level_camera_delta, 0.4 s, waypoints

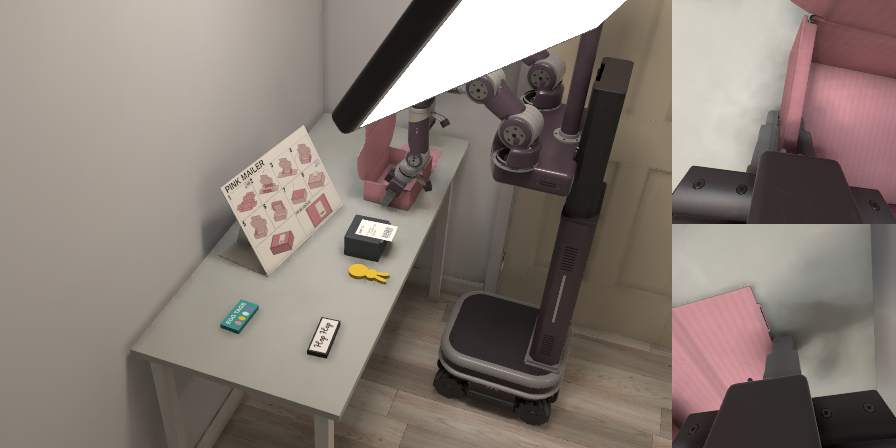R 332 1447 2387, 5 99 11, 49 -12 86, 0. L 173 1440 2012, -39 90 19, 40 -2 91, 14. Base. Camera 1461, 0 61 79, 100 0 0

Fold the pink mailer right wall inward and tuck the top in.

R501501496491502486500 L499506501502500502498 B500500500
